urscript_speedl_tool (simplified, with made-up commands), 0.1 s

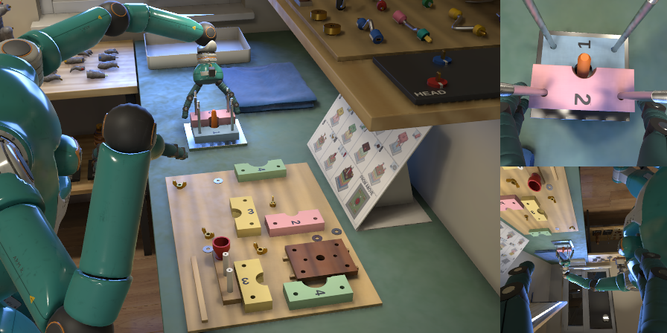R -195 545 928, -12 64 76, -99 1 -16, 126, tips 0 -75 146, 12 74 147, -12 74 147. L -119 819 1664, 8 89 -45, -98 -1 -19, 126, tips 0 80 142, 12 -80 144, -12 -80 144. Base. Camera 877, 0 52 86, 100 0 0

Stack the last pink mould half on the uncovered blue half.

right: speedl(in_tool([0.000, 0.000, 0.000, 0.00, 0.00, 0.00]), a=5)
right: rq_move(0)
right: set_thumb([0.000, 0.000, 0.000])
right: set_index([0.000, 0.000, 0.000])
right: set_middle([0.000, 0.000, 0.000])
left: speedl(in_tool([0.013, 0.001, -0.027, 0.00, 0.00, 0.00]), a=5)
left: rq_move(1)
left: set_thumb([0.000, 0.000, 0.000])
left: set_index([0.000, 0.000, 0.000])
left: set_middle([0.000, 0.000, 0.000])
set_base([0.000, 0.000, 0.00])
